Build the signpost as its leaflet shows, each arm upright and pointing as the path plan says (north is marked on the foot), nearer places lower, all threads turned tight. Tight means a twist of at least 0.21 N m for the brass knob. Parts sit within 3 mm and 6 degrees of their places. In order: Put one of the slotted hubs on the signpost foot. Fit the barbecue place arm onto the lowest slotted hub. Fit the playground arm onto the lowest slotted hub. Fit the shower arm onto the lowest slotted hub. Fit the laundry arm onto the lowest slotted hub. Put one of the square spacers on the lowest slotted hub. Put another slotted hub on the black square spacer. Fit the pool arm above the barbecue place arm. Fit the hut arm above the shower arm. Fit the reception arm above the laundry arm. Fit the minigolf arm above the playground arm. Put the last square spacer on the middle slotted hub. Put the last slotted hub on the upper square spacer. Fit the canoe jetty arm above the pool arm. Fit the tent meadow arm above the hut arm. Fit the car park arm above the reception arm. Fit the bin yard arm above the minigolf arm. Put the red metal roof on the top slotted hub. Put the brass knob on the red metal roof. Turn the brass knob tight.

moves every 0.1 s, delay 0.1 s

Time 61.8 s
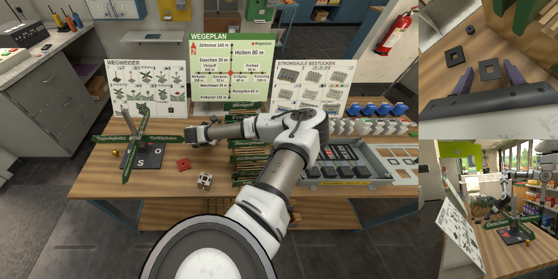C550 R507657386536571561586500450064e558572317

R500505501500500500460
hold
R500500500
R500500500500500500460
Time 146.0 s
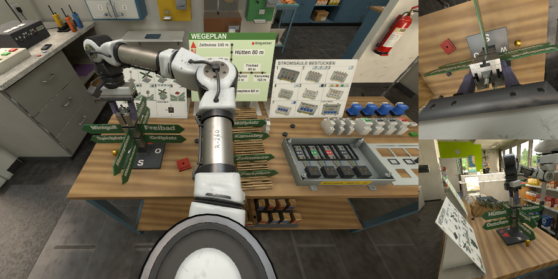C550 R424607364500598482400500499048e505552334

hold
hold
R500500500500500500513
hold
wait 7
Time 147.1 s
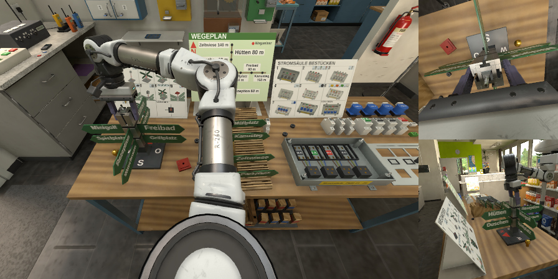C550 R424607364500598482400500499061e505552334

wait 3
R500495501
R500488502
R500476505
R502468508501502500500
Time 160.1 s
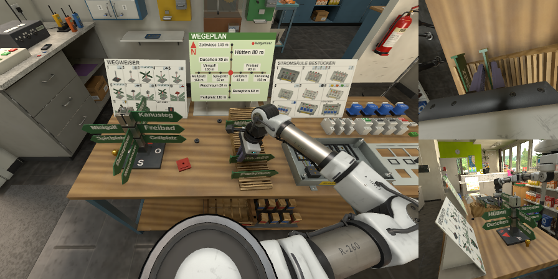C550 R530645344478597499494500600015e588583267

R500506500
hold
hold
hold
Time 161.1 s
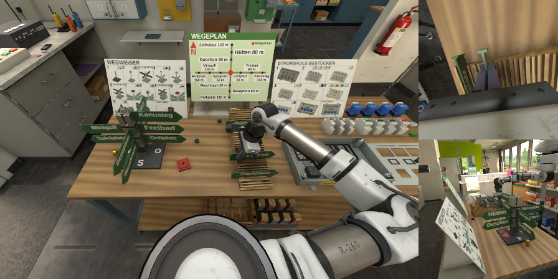C550 R529640345478597498492500600003e588582268

R466452512500484500500
R462452514500482500500
R461453515500482500500
R459456516500481499500
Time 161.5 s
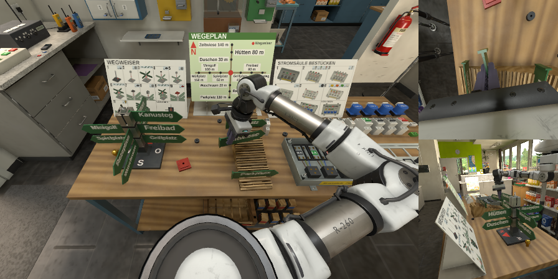C550 R516621349479598494471500596003e583571282

R458459516500480500500
R457462516500479500500
R457464517500478500500
R456466518500478499500
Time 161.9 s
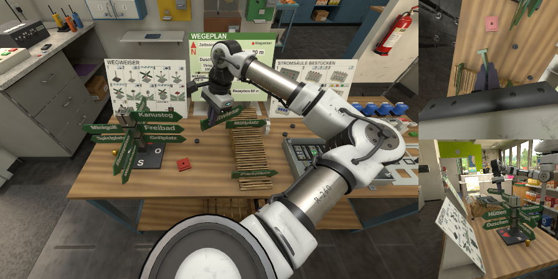C550 R499603356482598488445500583003e572562300

R454468519501477499500e456472535
R452472519501477500500e453472531
R451476519501478500500
R448483519501478500500
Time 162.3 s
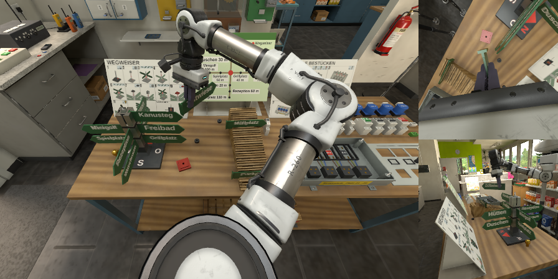C550 R481590364488598484420500560003e553552316

R446489519501478500500
R444496517500480500500
R443501516500481500500
R442507516501482500500
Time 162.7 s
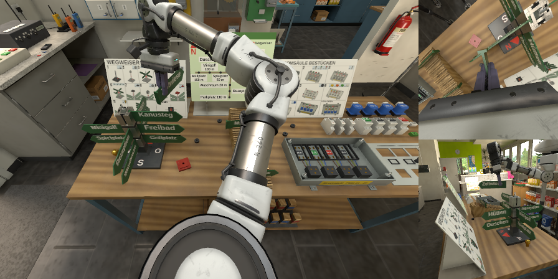C550 R458585372493598481406500533003e530549328

R442512514501483500500
R445514511500485500500
R452514508500487500500
R466512502501491501500
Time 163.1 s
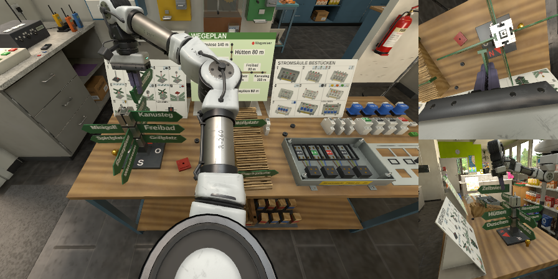C550 R435589378499598479400500508003e503552334

R481510497501495501500
R493506497
hold
hold
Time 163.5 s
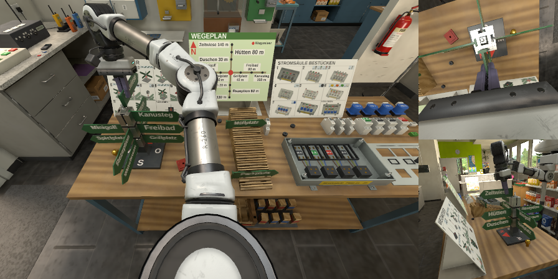C550 R425592378500598480400500499003e493554334

hold
R500499501500500499500
hold
R499501501
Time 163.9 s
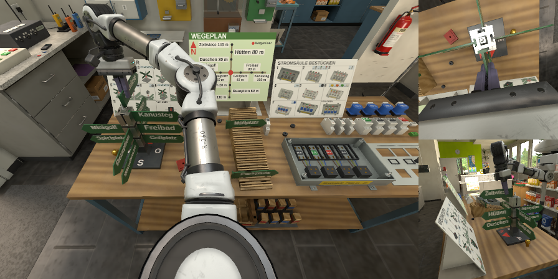C550 R424592378500598479400500499003e493554334

R500503501
R500504501
R500504500
R500503500
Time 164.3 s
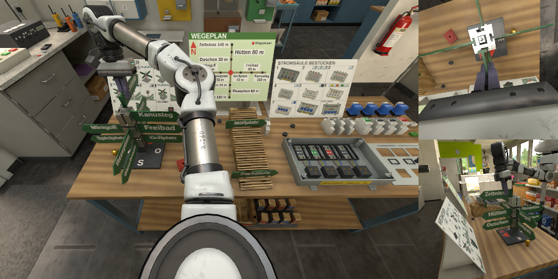C550 R424593378501598480400500499003e492554334

hold
hold
R501506500
R501513500
R501518501
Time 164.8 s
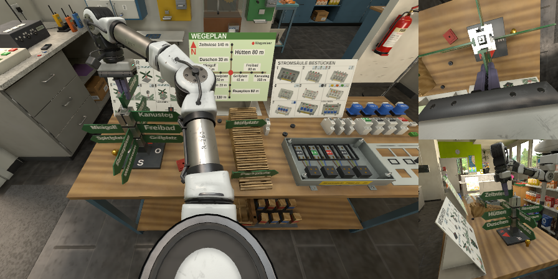C550 R424595378500598479400500499003e493555335

R500519501
R500518501
R500515501
R500511501
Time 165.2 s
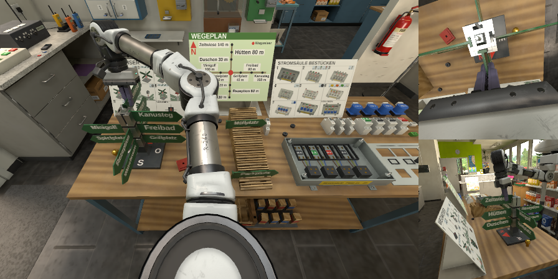C550 R424602378501598479400500499003e494559336

R500507501501499500512
R500503501
hold
hold
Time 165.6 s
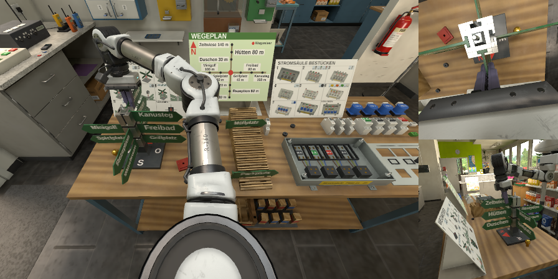C550 R424606378501598479400500499003e495561336

R500500500
hold
hold
R500493501
R500484503
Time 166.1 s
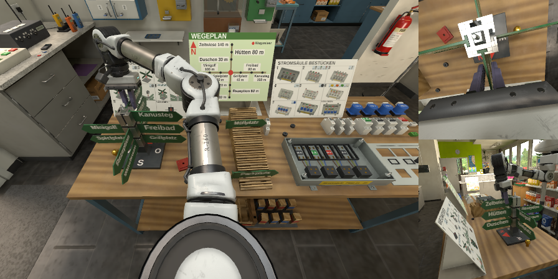C550 R424606378501598480400500498015e495560336

R500472505
R501467505500501500500
R510472498499504500500
R522483489499508500500
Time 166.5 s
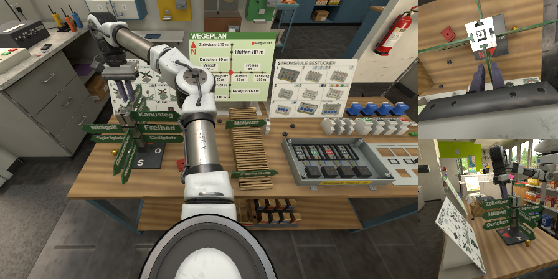C550 R425596380501598480400500499015e492556335

R536491479499513500500
R545493472499516500500e567493494
R551496468499518500500
R552499468499520501500
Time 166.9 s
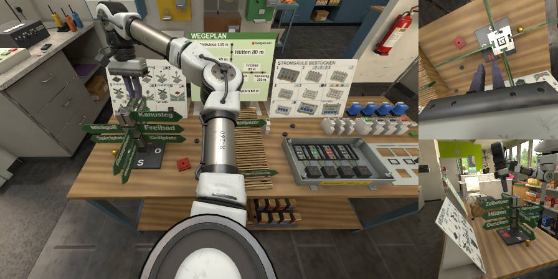C550 R438590372497598479401501515015e511553333

R552505470499521501500
R552510472499522500500
R551515474500523499500
R550518477501524499500
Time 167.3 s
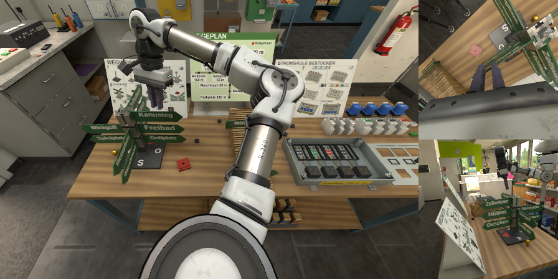C550 R459592359490598481410500544015e540552324

R549522479501524499500
R549525480501524499500e549505459
R549528480501523499500e545505456
R549529480500522499500
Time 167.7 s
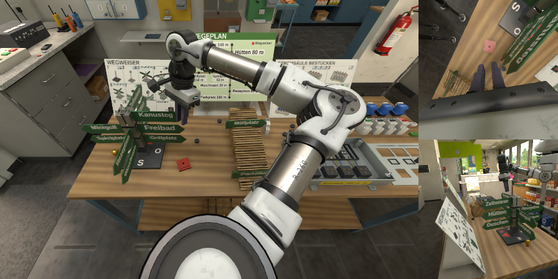C550 R479600350486598487430500572015e562555309

R549530480500522499500
R549531481500521499500
R549532481500519500500
R548533480499518501500
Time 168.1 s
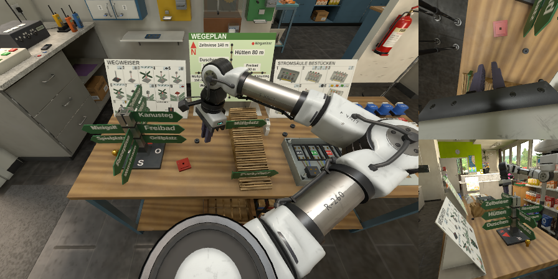C550 R500613342484598493456500590015e578559289

R549534480499517501500
R548535480499516501500
R544534481500514501500
R538531484500512501500
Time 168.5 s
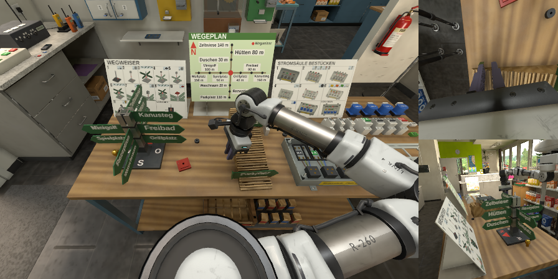C550 R519627333481598496480500598015e588568266

R527525489500509500500
R516517494500506500500
R507509497
hold
